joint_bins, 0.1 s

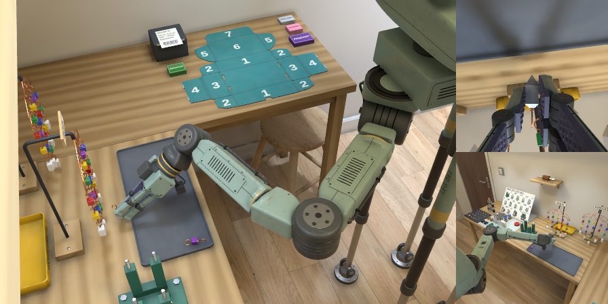R joints -44 87 90 112 -36 -78 -69, 868 -79 59, 79 7 -61, 1 99 14, 13. Torso joints 586. Base. Camera 813 714 983, -19 -68 -71, -95 30 -4

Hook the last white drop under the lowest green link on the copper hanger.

124 123 129 130 140 134 122 19 128 128 128 128
